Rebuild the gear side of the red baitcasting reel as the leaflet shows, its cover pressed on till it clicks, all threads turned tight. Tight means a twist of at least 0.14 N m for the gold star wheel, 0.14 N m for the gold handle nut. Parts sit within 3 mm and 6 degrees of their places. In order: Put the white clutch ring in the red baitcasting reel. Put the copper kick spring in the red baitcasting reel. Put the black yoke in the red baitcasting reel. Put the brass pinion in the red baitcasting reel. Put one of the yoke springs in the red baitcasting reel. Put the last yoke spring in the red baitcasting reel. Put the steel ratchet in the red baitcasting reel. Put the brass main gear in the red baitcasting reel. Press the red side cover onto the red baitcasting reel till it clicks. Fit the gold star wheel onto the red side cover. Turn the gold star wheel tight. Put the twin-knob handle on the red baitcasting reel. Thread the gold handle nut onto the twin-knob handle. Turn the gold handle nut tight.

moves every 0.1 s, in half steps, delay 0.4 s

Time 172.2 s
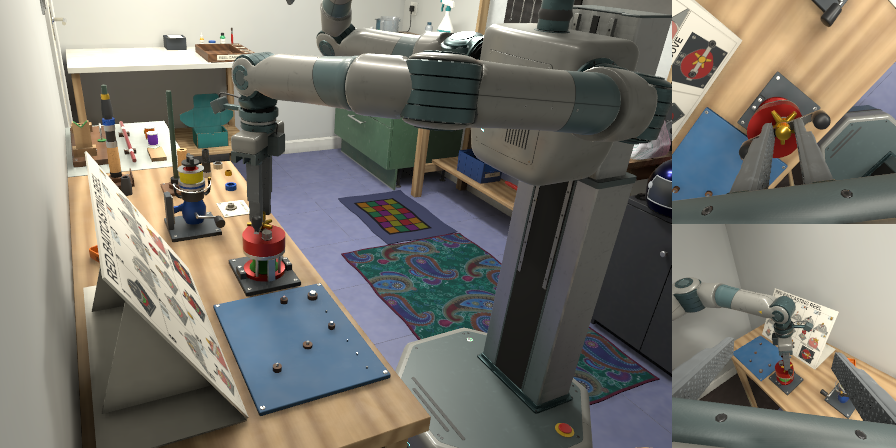C526 R491518557472542414410520539128e505556668 L468614487500600500511500599026e538539438

L503500499500374500500
L503500499500374500500
L503500499500374500500
L504502500500374500500
L502500501500372500500
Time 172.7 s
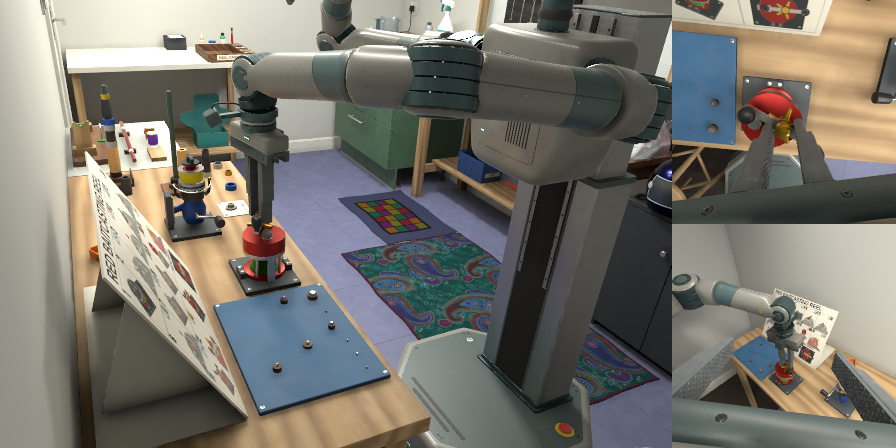C526 R491518557472542414410520539128e505556669 L468614486500600500424500565026e538535439

L503500499498372499500
L503500499500380500500e500474513
L503500499500418500500
L503500499500458500500
L503500499500488500500
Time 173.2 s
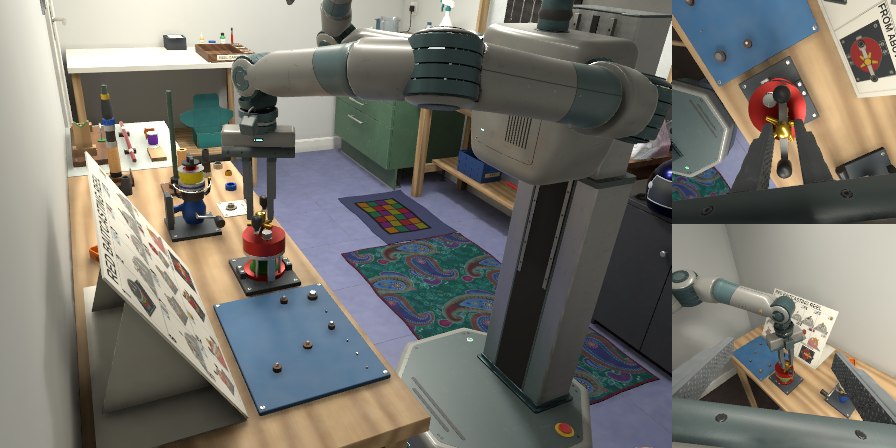C526 R491518557472542414410520539128e505556669 L468614487500600500404501472026e538531440

hold
hold
L503500499500500500473
hold
hold
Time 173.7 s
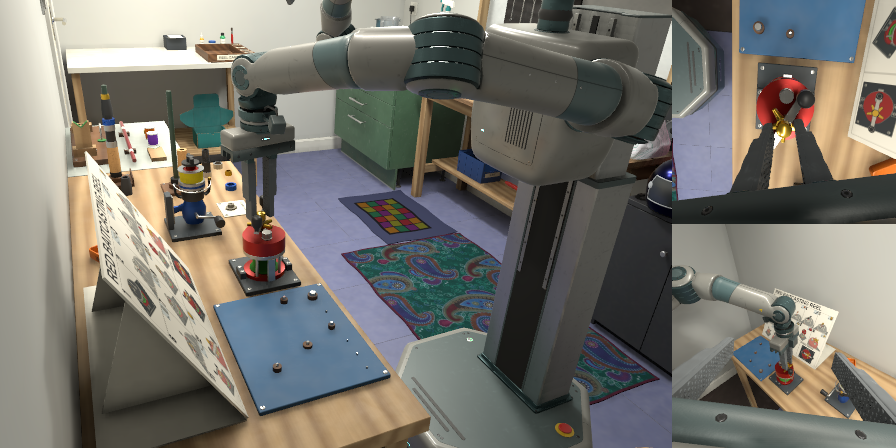C526 R491518557472542414410520539128e505556668 L468614487500600500421500439026e538528441

hold
L503500499500524500500
L503500499500566500500
L503500499500604500500
L503502499500622500500
L503502499500626500500
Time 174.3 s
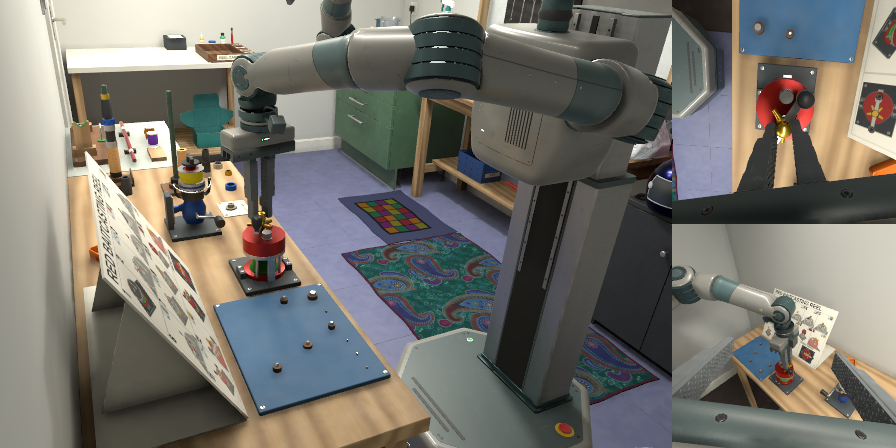C526 R491518557472542414410520539128e505556668 L468614487500600500420500439018e538529441

L503502499500626500500
L501502498500626500500
L501502498500626500500
L500502500500626500500
L500502500502626501500
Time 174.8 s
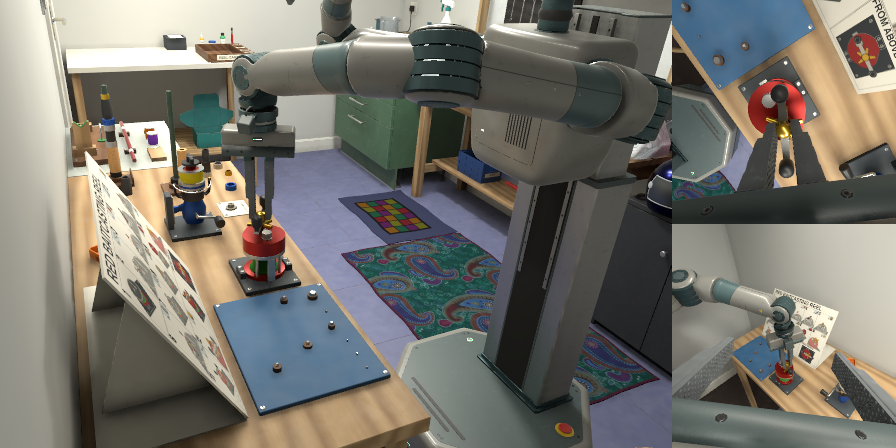C526 R491518557472542414410520539128e505556668 L469614487500600500401500516018e538533439

L500502500502626501500
L500502500502628501500
L499502502502628501500
L499502502502628501500
L499502502502626501500
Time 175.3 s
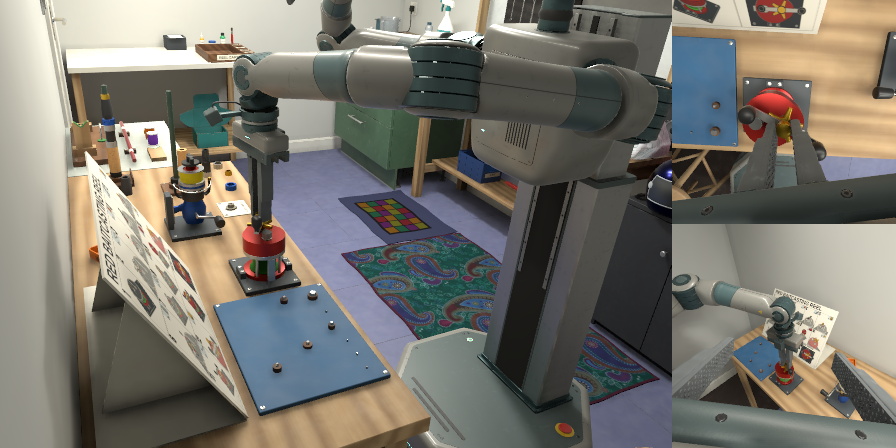C526 R491518557472542414410520539128e505556668 L469614486500600499458501591018e538537438

L499502502502626501500
L498502504502626501500
L498502504502628501500
L500502504502628501500e496508503
L500502504502628501500
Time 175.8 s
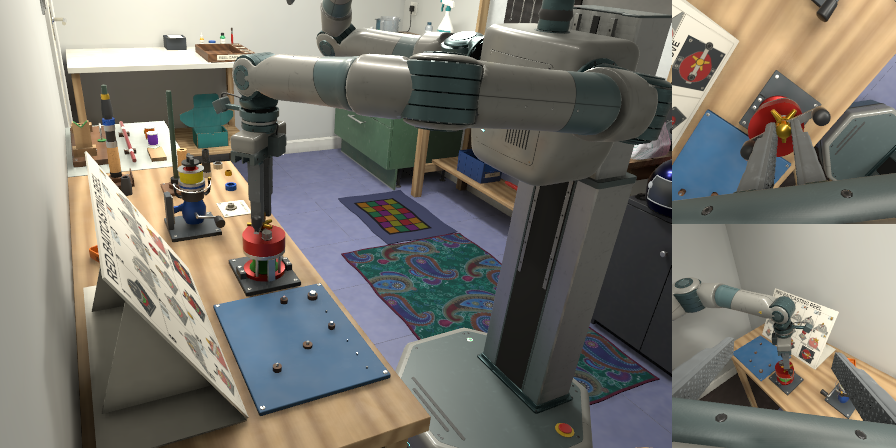C526 R491518557472542414410520539128e505556668 L469614486500600499553501585018e538540437

L500502504503626499500
L502502505503626499500
L502502505503626499500
L502502505502628501500
L502502505500628500500
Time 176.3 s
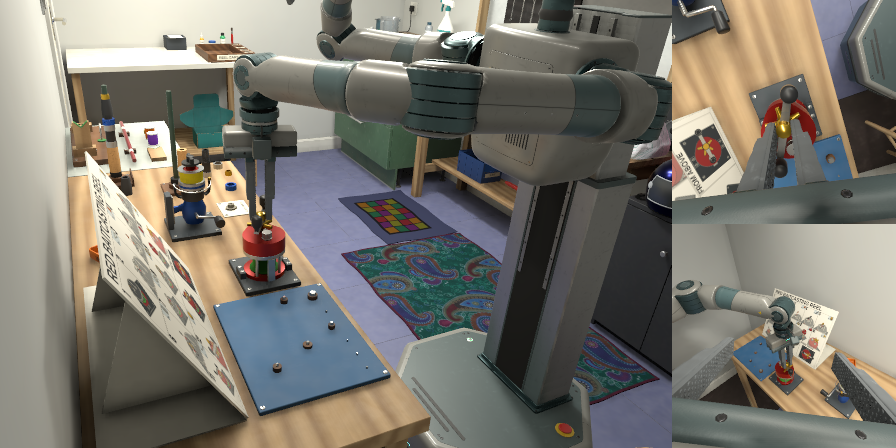C526 R491518557472542414410520539128e505556669 L469614486500600499600500503018e538542437

L503502504500628500500
L503502504500626500500
L505502504501626498500
L505502504501628498500
L504502502501628498500
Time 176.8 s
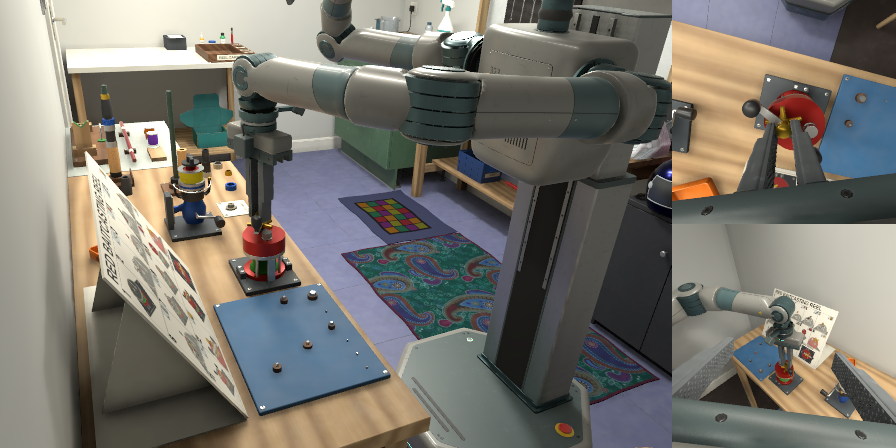C526 R491518557472542414410520539128e505556669 L468614486500600500558500419018e538544436

L504502502502606501500
L504502502502562501500
L504502502
L504502502500506500500
hold
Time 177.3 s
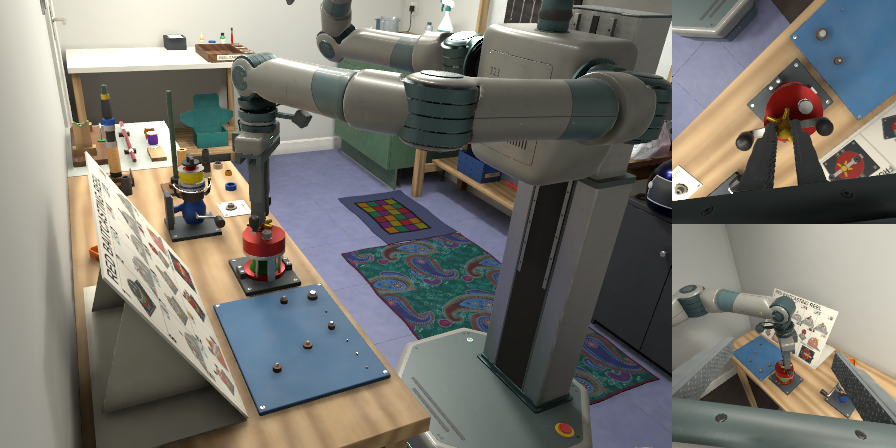C526 R491518557472542414410520539128e505556669 L468614486501600500465500406019e537546437

L504502502500502500500
L504502502500502500511
hold
hold
hold
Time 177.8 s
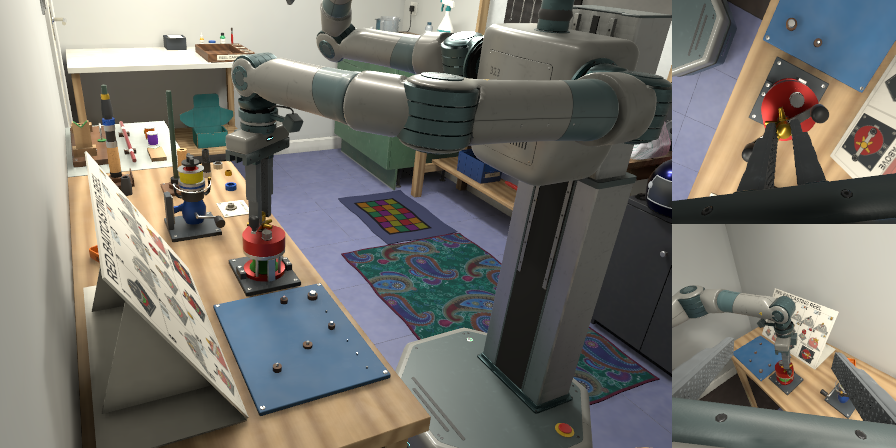C526 R491518557472542414410520539128e505556669 L468614486500600500449500414018e538546436

L504500497500476500500e498492504
L504500497500434500500
L501500498500396500500
L503500499500378500500
L503500499500374500500
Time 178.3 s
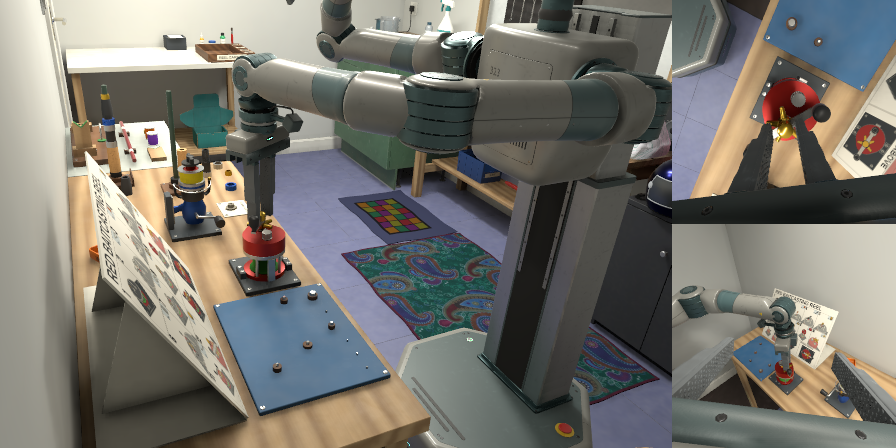C526 R491518557472542414410520539128e505556669 L469614487500600500451500413029e537546437

L503500499499374502500
L503502499499374502500
L503502499500374500500
L503500499502372501500e498488504
L503500499502372501500
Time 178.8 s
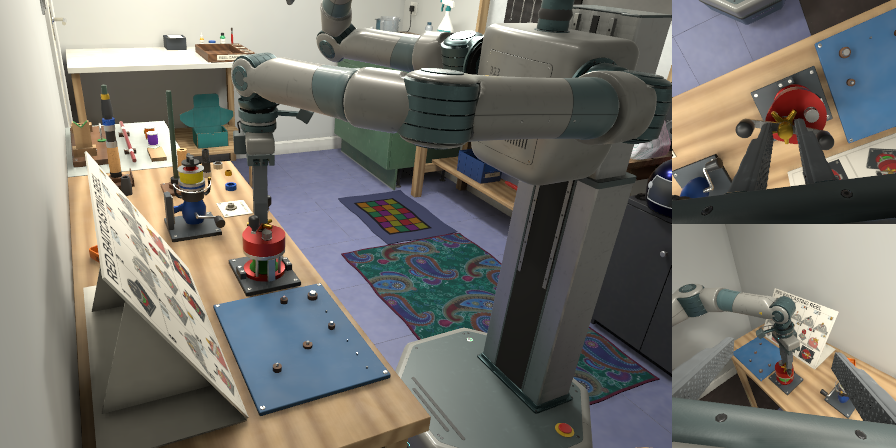C526 R491518557472542414410520539128e505556669 L469614487500600500537500407029e538545437

L503500499500372500500
L503502499500374500500
L502500501500374500500
L503500499499374502500
L503500499500372500500
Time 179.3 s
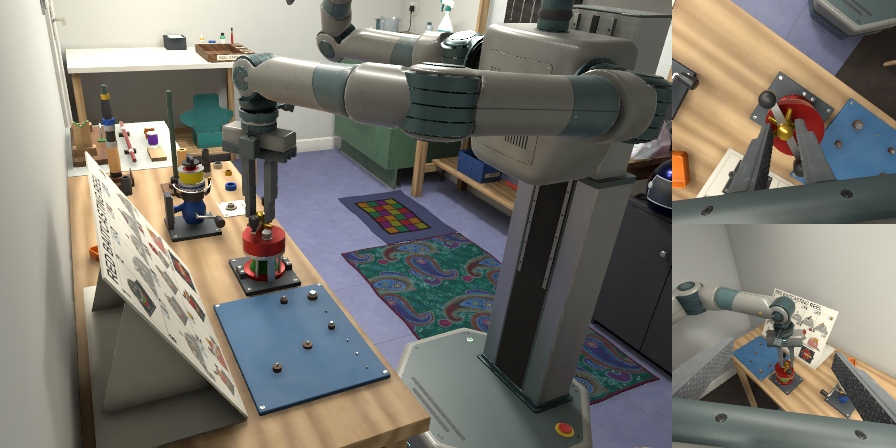C526 R491518557472542414410520539128e505556669 L469614486500600500598500479029e538542437

L503500499500372500500
L503500499500372500500
L503500499499374502500e499484506
L503500499499374502500
L503500499500374500500
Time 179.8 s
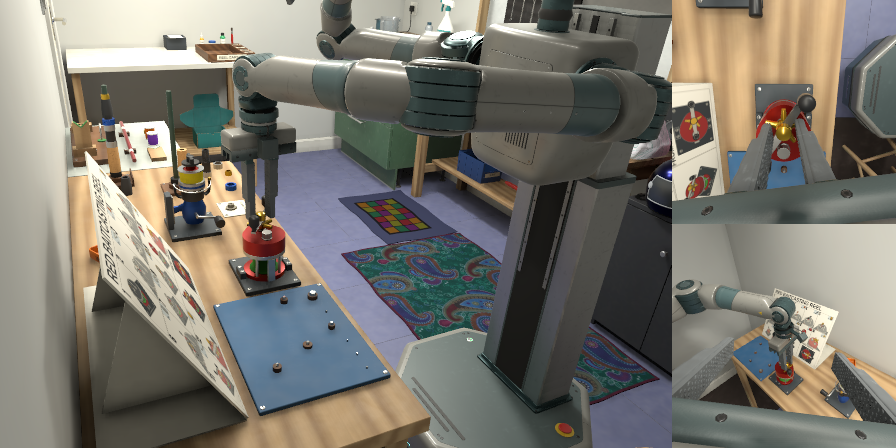C526 R491518557472542414410520539128e505556669 L468614487500600500571500570029e538541437

L503500499500374500500
L503502499500372500500
L503502499499396502500
L503500499500438500500
L503500499500476500540
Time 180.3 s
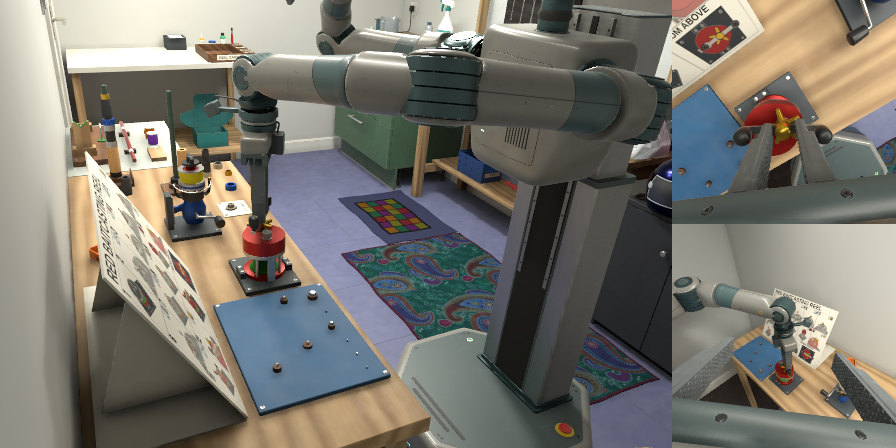C526 R491518557472542414410520539128e505556668 L468614487500600500481500598029e538538438

L503500499500494500540
L503502499500500500535
hold
hold
hold
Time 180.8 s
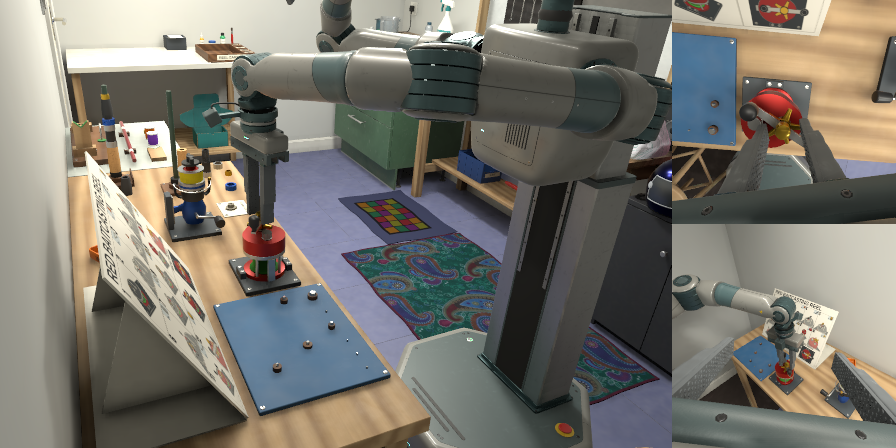C526 R491518557472542414410520539128e505556668 L468614487500600500438501579069e538536438

L503500499500518500500
L503500499500546500500
L503500499500566500500
L503502499502570501500
L503500499502564501500
L503500499499560502500
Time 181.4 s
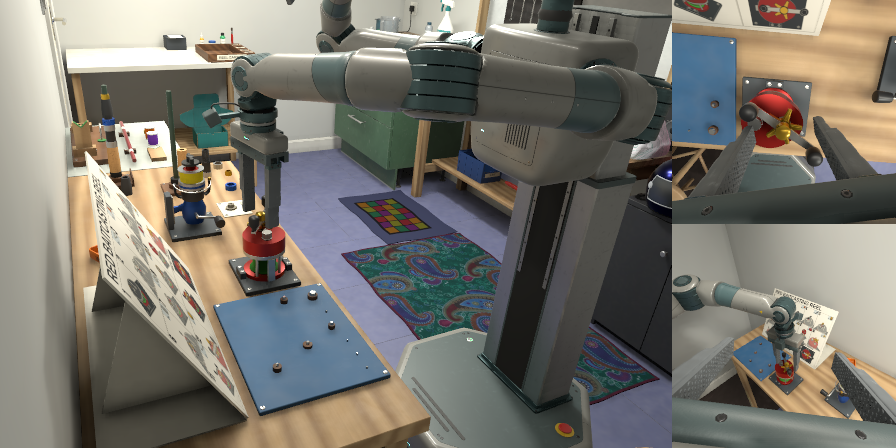C526 R491518557472542414410520539128e505556668 L468614487501600500443501582076e538537438

L503500499499560502500
L503500499500560500500
L503500499500560500500
L503500499500560500500
L501500498502562501500
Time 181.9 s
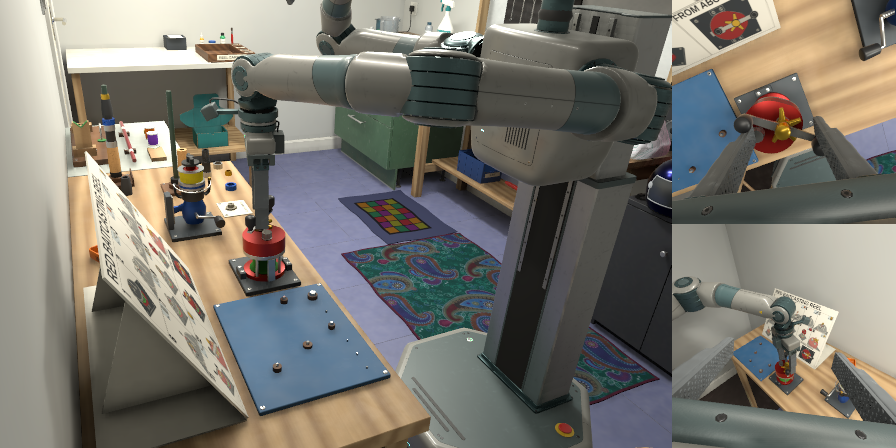C526 R491518557472542414410520539128e505556668 L468614487500600500490501599076e538539438

L501500498500562500500e498500504
L501500498500562500500
L501500498500564500500
L501500498502564501500
L500500500502564501500
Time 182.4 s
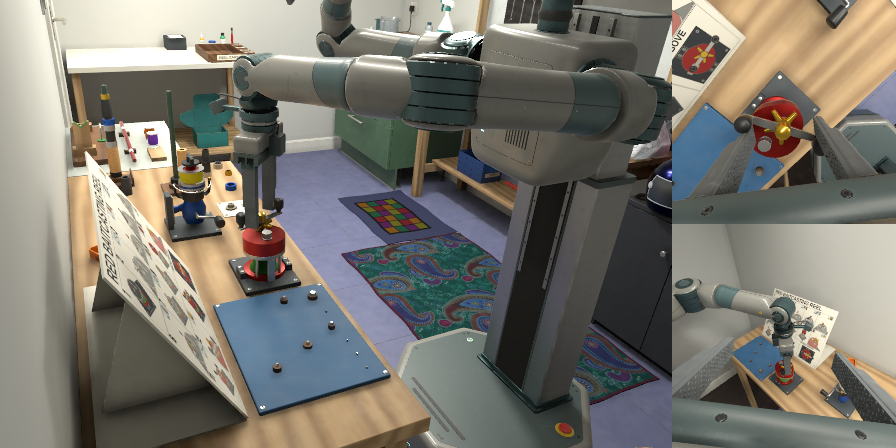C526 R491518557472542414410520539128e505556668 L469614487500600500534500594076e538540437

L500500500500564500500
L500500500500566500500
L500500500500566500500
L500500500502566501500
L500500500502566501500
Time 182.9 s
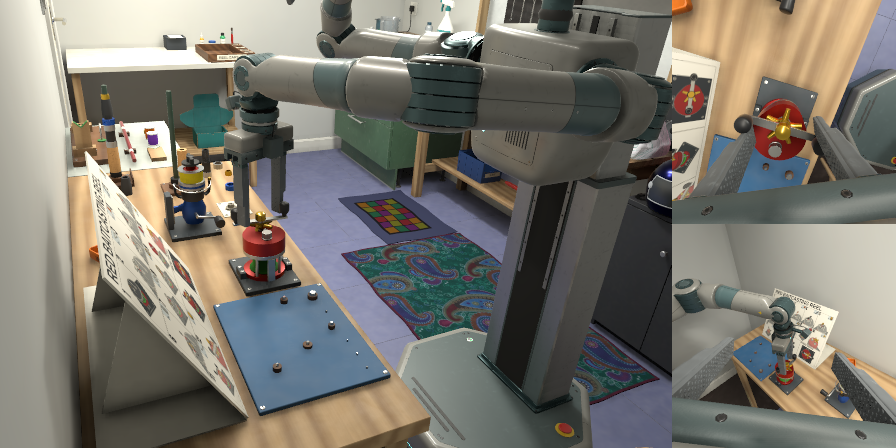C526 R491518557472542414410520539128e505556668 L469614487500600500571500571076e538540437

L500500500500568500500
L500500500500568500500
L499500502500568500500
L499500502500568500500
L499500502500570500500
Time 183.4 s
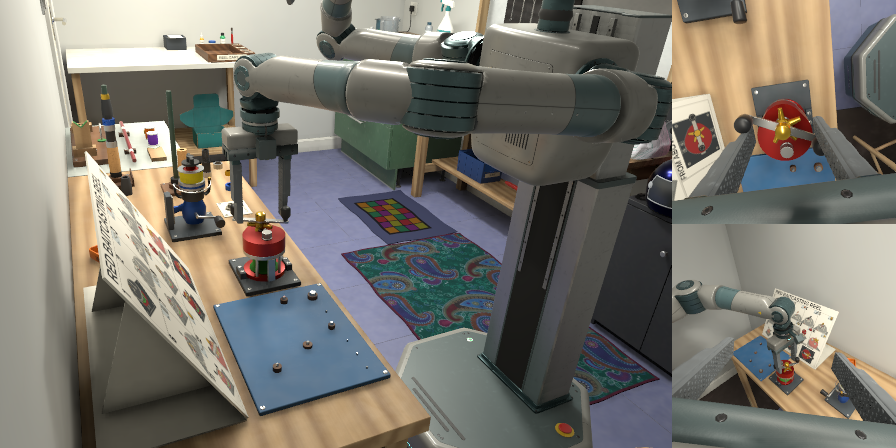C526 R491518557472542414410520539128e505556668 L469614486500600500594500533076e538542437

L499500502500570500500
L499500502500570500500
L499500502500570500500
L499500502500570500500
L499500502500566500500
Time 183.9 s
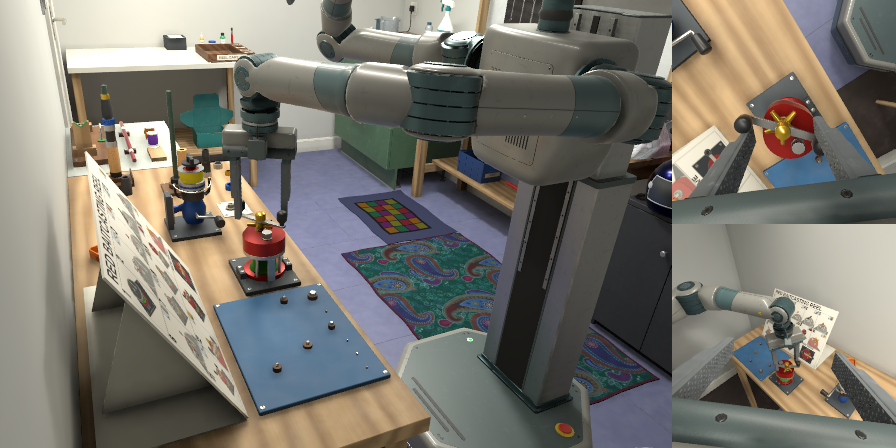C526 R491518557472542414410520539128e505556668 L469614486500600500599500489076e538543436

L499500502500558500500
L498500504500546500500
hold
hold
hold
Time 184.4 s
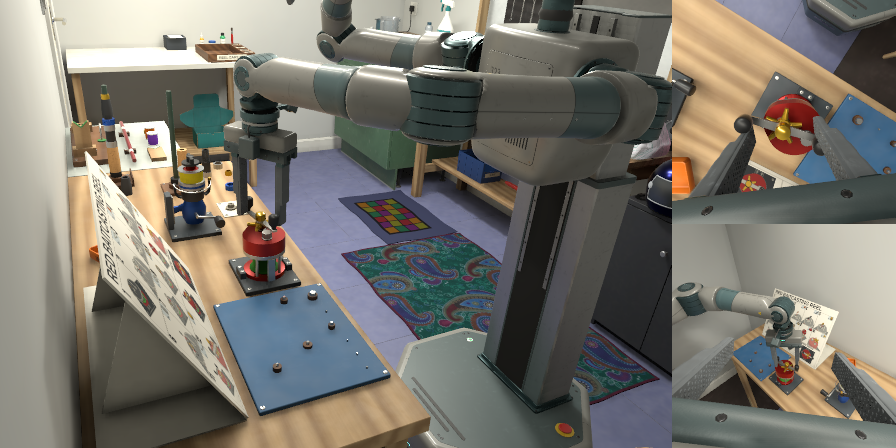C526 R491518557472542414410520539128e505556668 L469614486500600500585500448076e538544436

hold
hold
L501500503502496501500
L501498503502486501500
L502482501500486500500
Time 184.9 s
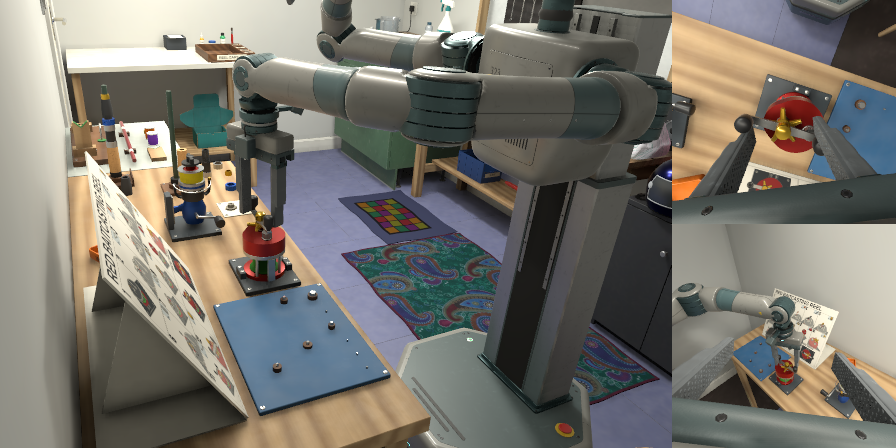C526 R491518557472542414410520539128e505556669 L469614486500600500577500436076e538544437

L503460499
L507428499
L518406500e509442500
L543398503e521432484
L570406507
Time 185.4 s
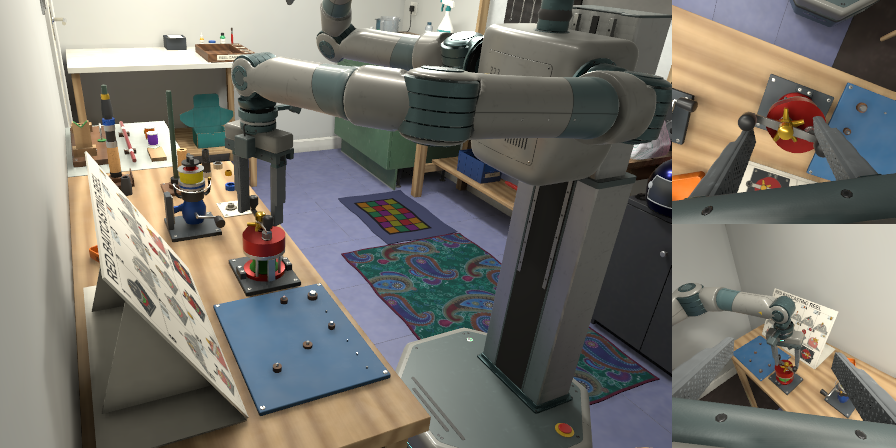C526 R491518557471542414410520539128e505556669 L468612487500600500581500441076e538542437

L595428510
L604450510500500500540
L591470508500500500540
L568484506501500498534
L540494504
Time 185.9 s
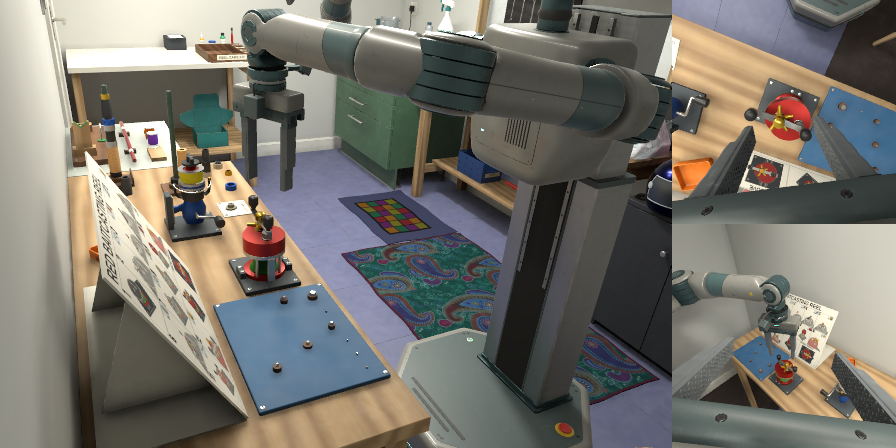C526 R491518557472542414410520539128e505556669 L479591488500600500581500441076e543529432

hold
hold
hold
hold
hold
